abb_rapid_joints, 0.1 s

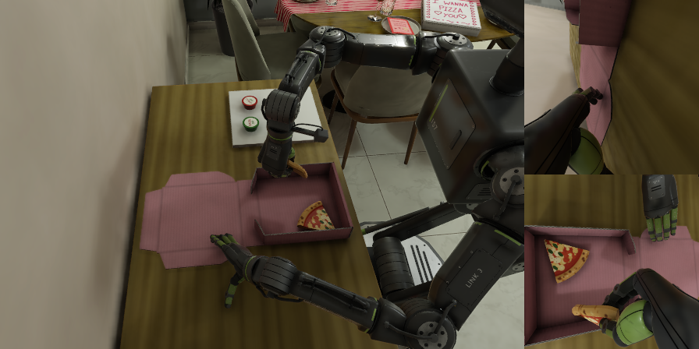R joints 90 12 -86 79 89 -92 12, 460 -15 930, -33 -47 -82, 46 67 -58, 5, tips 15 31 124, 23 52 125, 6 50 125, -10 41 61, -22 40 55. L joints 44 39 -43 79 70 -47 -81, 636 235 811, 66 15 -74, -14 99 8, 96, tips 15 36 106, 21 -130 106, 4 -130 109, -13 -131 105, -30 -123 85. Torso joints 372. Base. Camera 553 612 1683, -2 -62 -78, -100 2 1
T_ROB_R: MoveAbsJ [89.7,11.9,-85.6,79.2,88.7,-92.2,12.0], vmax, fine, tool0;
T_ROB_R: g_MoveTo 5.1;
T_ROB_R: Set_thumb [14.8,30.9,124.0];
T_ROB_R: Set_index [23.1,51.5,124.9];
T_ROB_R: Set_middle [6.0,50.3,124.8];
T_ROB_R: Set_ring [-9.6,40.8,61.2];
T_ROB_R: Set_little [-21.7,40.4,55.4];
T_ROB_L: MoveAbsJ [44.3,39.4,-42.9,79.0,69.7,-46.8,-80.6], vmax, fine, tool0;
T_ROB_L: g_MoveTo 96.0;
T_ROB_L: Set_thumb [15.2,36.3,106.0];
T_ROB_L: Set_index [21.1,-130.4,106.5];
T_ROB_L: Set_middle [3.9,-130.4,108.5];
T_ROB_L: Set_ring [-12.7,-131.0,104.6];
T_ROB_L: Set_little [-30.3,-123.5,85.3];
Set_torso [372.1];
Set_base [0.0,0.0,0.0];

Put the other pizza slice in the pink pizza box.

T_ROB_R: MoveAbsJ [88.4,9.2,-86.3,76.4,86.8,-90.9,21.3], vmax, fine, tool0;
T_ROB_R: g_MoveTo 0.0;
T_ROB_R: Set_thumb [15.1,34.6,123.1];
T_ROB_R: Set_index [23.4,50.7,124.9];
T_ROB_R: Set_middle [5.6,48.5,124.5];
T_ROB_R: Set_ring [-9.6,40.2,61.3];
T_ROB_R: Set_little [-21.4,40.4,55.3];
T_ROB_L: MoveAbsJ [44.5,39.3,-43.4,78.8,68.8,-47.1,-80.5], vmax, fine, tool0;
T_ROB_L: Set_thumb [15.3,36.4,106.5];
T_ROB_L: Set_index [26.1,-127.1,108.9];
T_ROB_L: Set_middle [3.9,-130.6,108.5];
T_ROB_L: Set_ring [-12.6,-130.3,104.8];
T_ROB_L: Set_little [-30.9,-125.3,82.8];
